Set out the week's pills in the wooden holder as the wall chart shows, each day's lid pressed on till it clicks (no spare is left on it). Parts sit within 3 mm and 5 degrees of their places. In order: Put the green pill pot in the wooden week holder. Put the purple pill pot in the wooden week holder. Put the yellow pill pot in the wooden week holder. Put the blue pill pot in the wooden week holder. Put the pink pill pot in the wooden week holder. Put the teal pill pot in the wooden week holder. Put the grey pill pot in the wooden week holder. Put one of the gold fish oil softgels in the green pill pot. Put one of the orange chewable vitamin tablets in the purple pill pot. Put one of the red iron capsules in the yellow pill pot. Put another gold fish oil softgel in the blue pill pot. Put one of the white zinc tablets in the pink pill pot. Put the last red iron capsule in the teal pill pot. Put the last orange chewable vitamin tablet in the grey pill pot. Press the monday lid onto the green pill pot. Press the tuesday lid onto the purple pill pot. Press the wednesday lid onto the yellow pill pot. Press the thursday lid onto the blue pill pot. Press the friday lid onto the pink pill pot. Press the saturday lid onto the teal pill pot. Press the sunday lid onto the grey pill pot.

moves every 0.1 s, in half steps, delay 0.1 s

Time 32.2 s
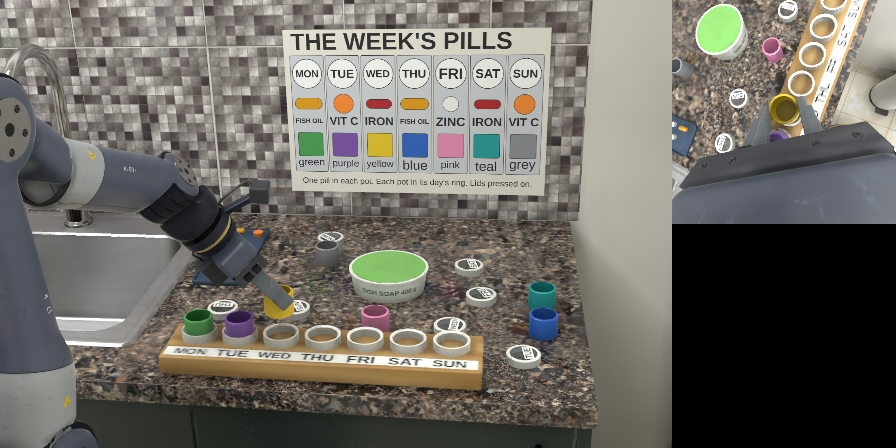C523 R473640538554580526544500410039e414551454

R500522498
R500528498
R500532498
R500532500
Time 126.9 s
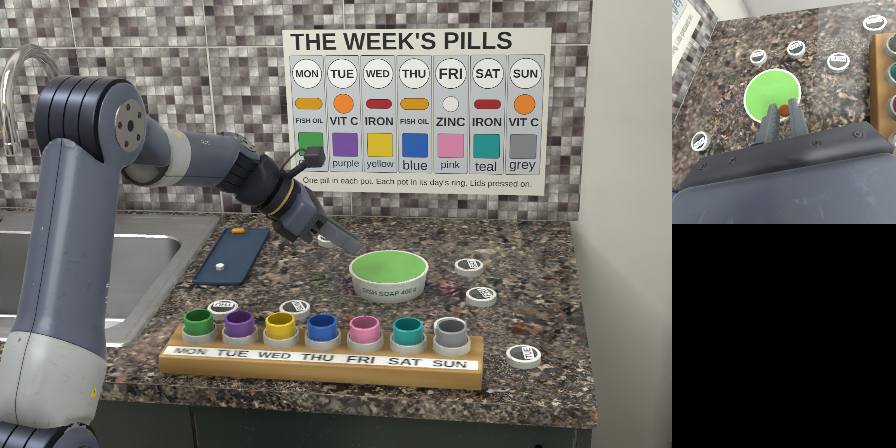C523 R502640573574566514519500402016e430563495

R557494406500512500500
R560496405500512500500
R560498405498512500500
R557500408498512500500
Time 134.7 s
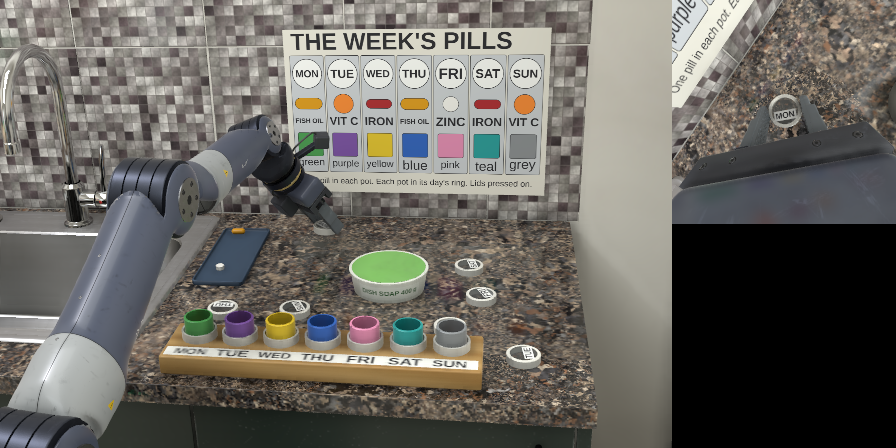C523 R486651630547580538564499423045e435593527

R461458418500504502500
R458466413500506502500
R456472411
R458476411498504500500
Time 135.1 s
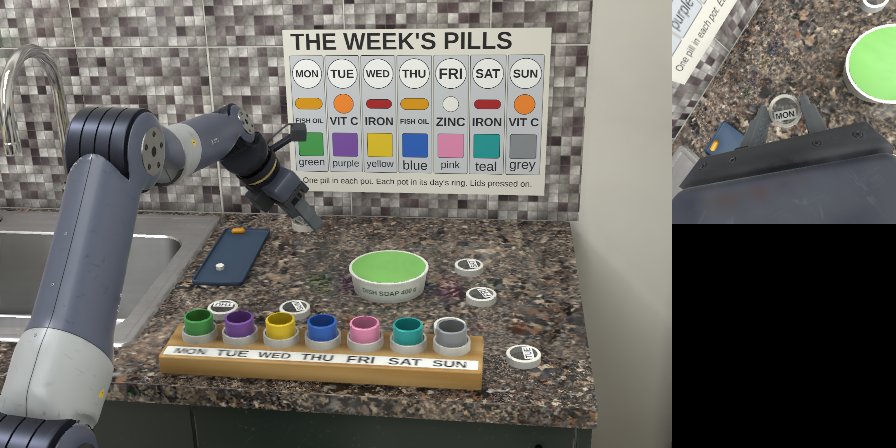C523 R478644614547580538562500422045e431578515

R458480409498506500500
R457482409500506502500
R457484409500506502500
R457486407498506500500
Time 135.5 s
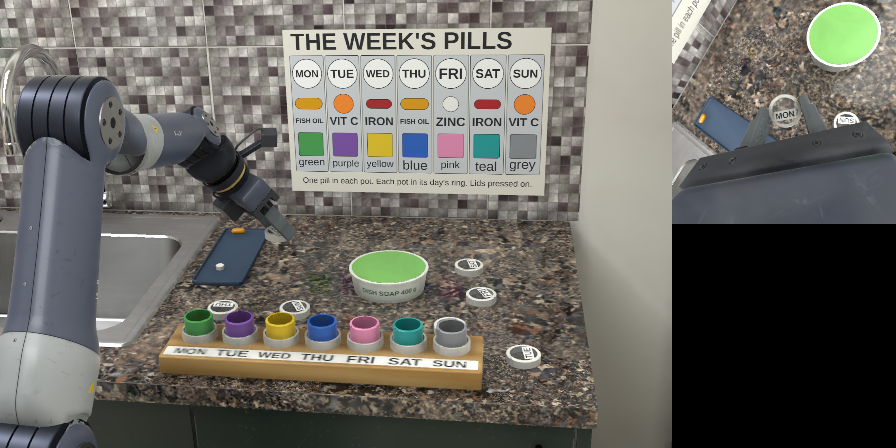C523 R469640594549580536559500419045e424564499

R457490409498506500500
R457490407500506502500
R458492409500506502500
R457496409498506500500
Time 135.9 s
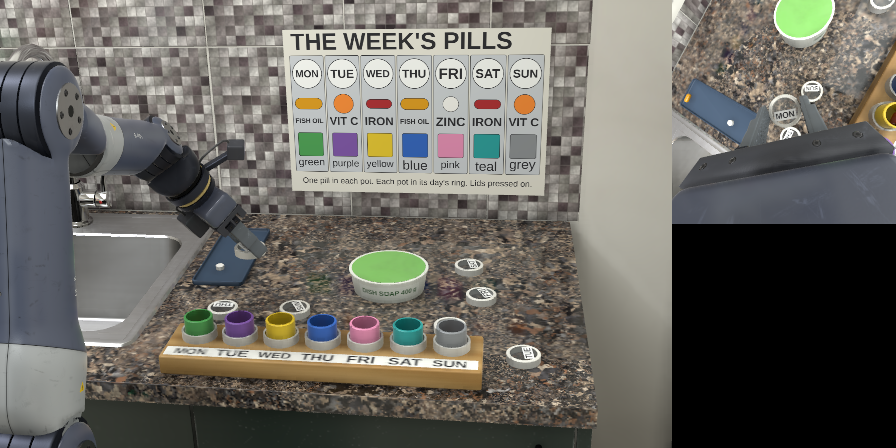C523 R459638574550580534556501417045e418556481

R457500407498506500500
R457502409
R459504415498504502500
R466508429498504502500
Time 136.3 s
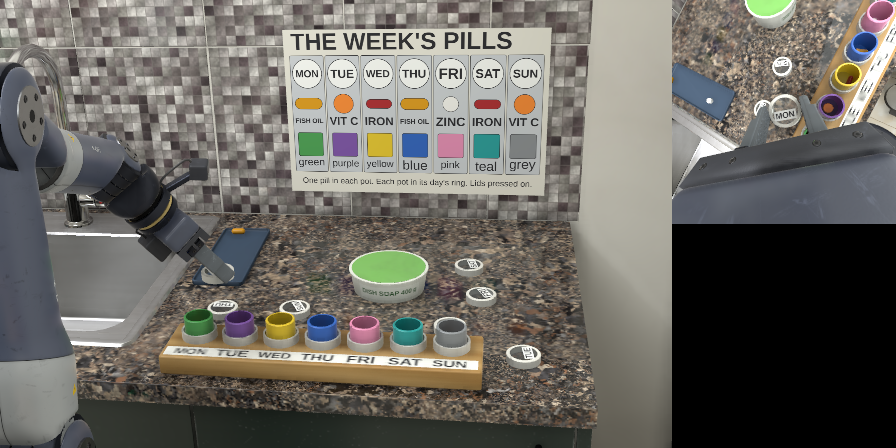C523 R450638553552579532553500415045e414552463

R475510447
R481510463500502500500
R491508477
R498504491
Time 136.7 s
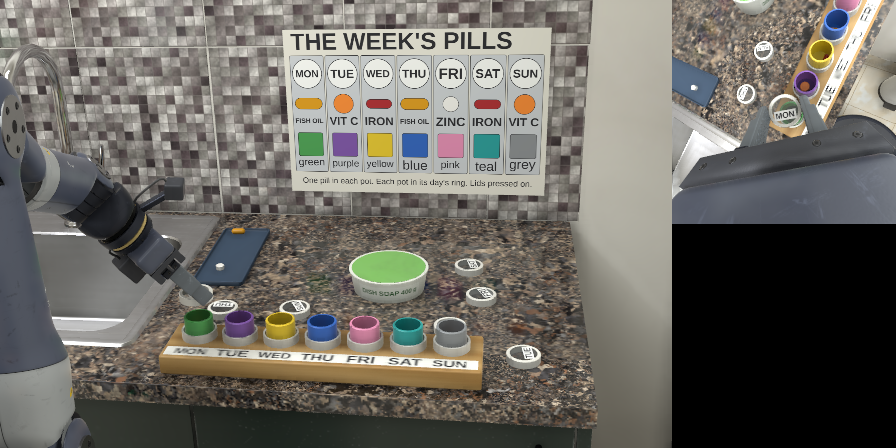C523 R445640542552579531551500414045e414551452

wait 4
R502500500
hold
hold
R502518500500500500490
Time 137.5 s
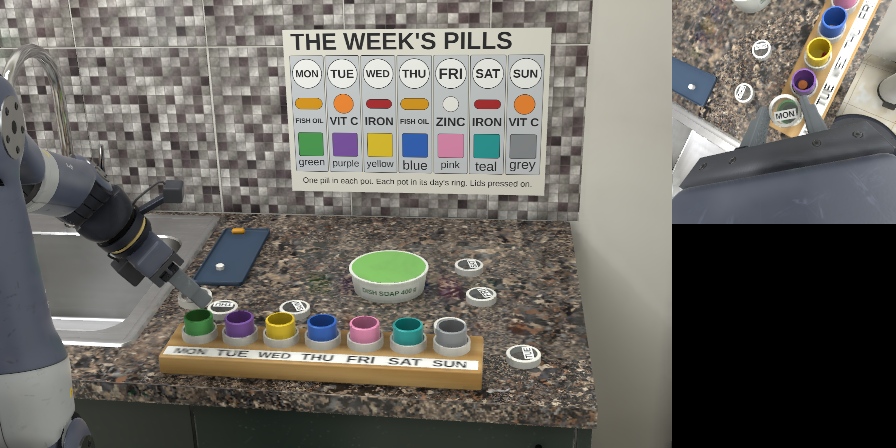C523 R445641542552580531551500414045e414551452

R504532499
R504530499
R502522498
R500516500
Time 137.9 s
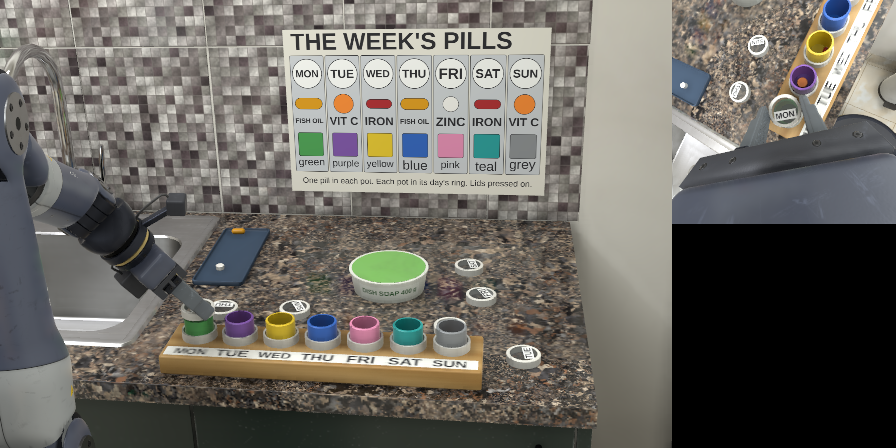C523 R445646542552580531551500414045e414551455

R500512500
R502510500
R504512501500500502500
R504516501
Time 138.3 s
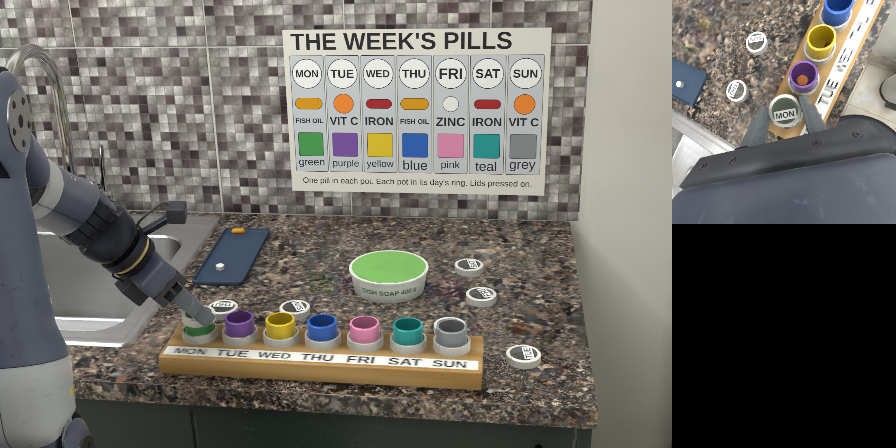C523 R445648542553579531551500414045e414551457

R506520501
hold
hold
hold
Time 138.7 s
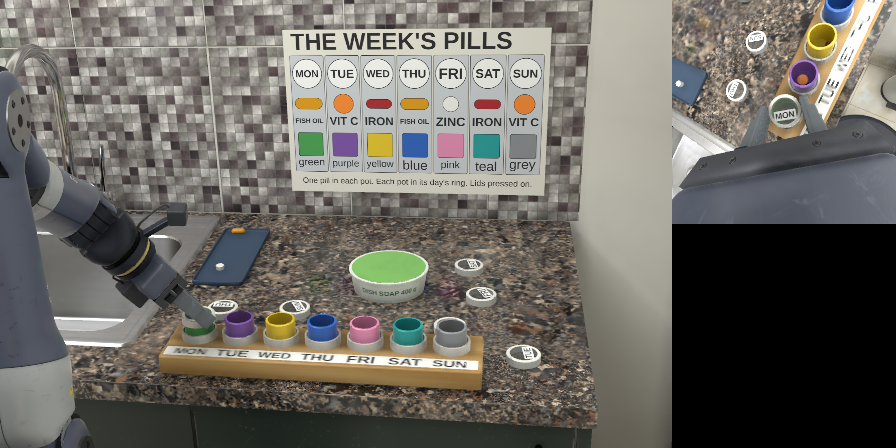C523 R445648543552579531551500414045e414551457

R502508500498500502514
R500500500
hold
R500494498
R500482498
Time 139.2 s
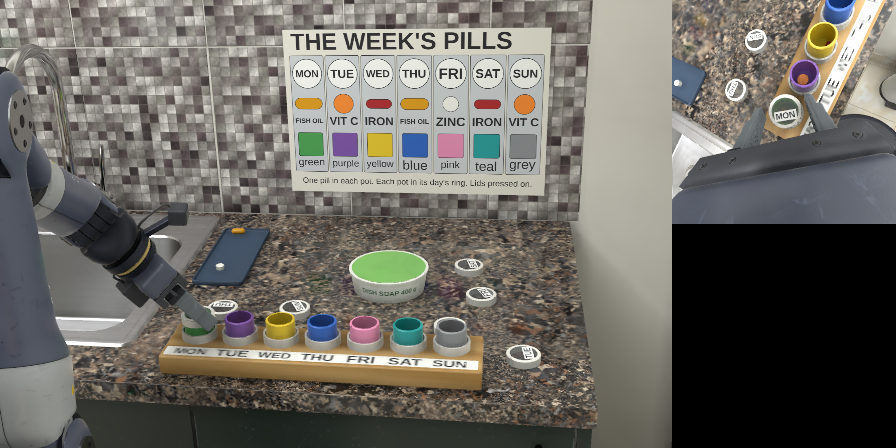C523 R445648543552580531551499414059e414551457

R502466500
R508448500499502504500
R519434496496504507500
R544434493494504509500
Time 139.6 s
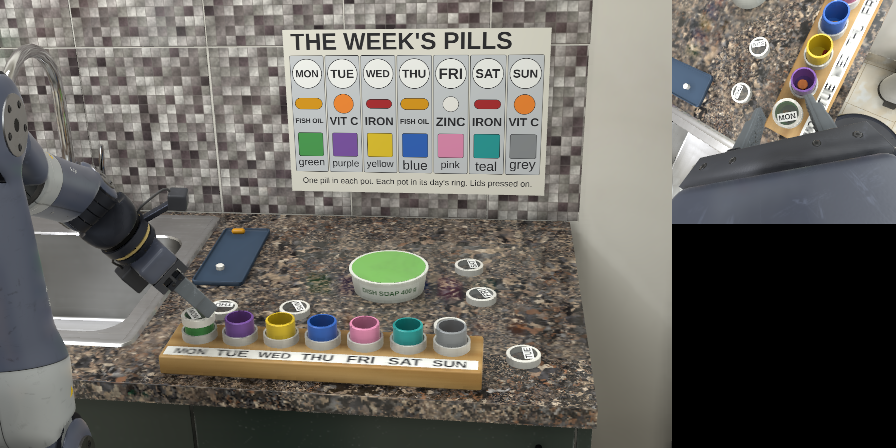C523 R446641543551581530551500414059e414551453

R572440491494506511500
R590460489493506513500
R601476489493506513500
R605492488493508513500
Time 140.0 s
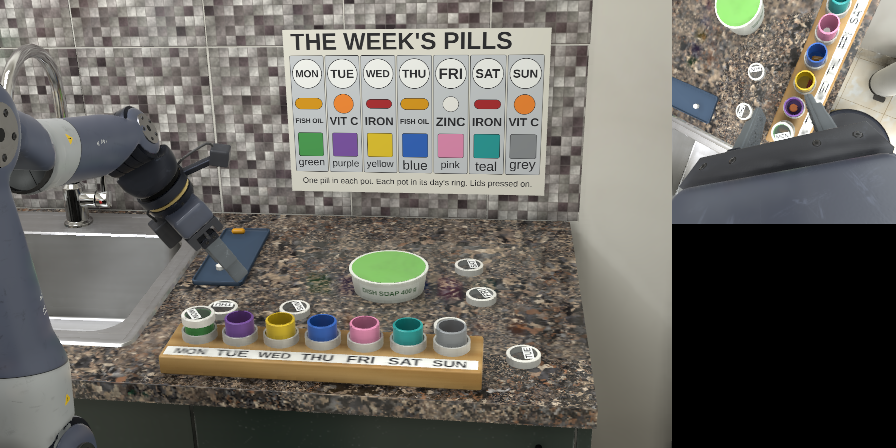C523 R460629541545586524547500412059e413551450

R607502487493508513500
R605508488493508513500
R605512488491508514500
R603518488491508514500
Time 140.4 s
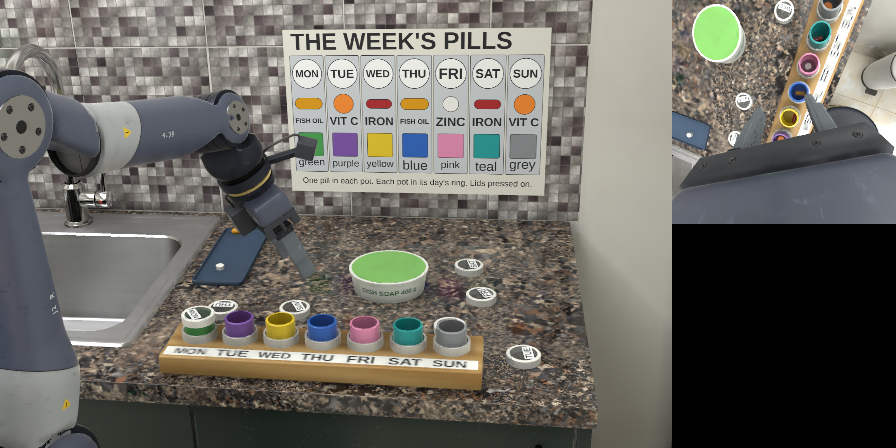C523 R485629538535592516542500409059e421552464

R601522487493508515500
R601524487495508515500
R601526487495508515500
R599528487493508515500
